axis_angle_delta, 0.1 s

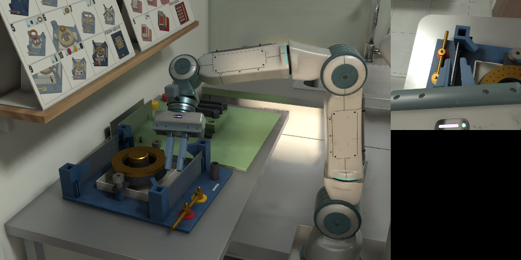R 414 235 103, -11 67 -74, 99 16 0, 15. Base. Camera 58 1060 623, 31 -84 -43, -94 -34 -1

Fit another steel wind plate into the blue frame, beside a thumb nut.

position: 0.3 -1.1 0.3; rotation: -0.72 -0.10 0.68 9.5
base: 0.0 0.0 0.0
